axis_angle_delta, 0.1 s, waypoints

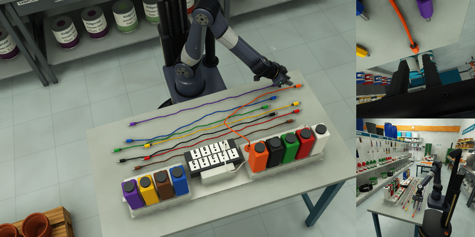R 287 428 64, 5 70 -71, -100 7 -1, 24. Base. Camera 1222 -237 1443, -55 7 -83, 27 96 -10

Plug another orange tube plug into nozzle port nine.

position: 0.0 0.0 0.0
base: 0.0 -0.1 0.0
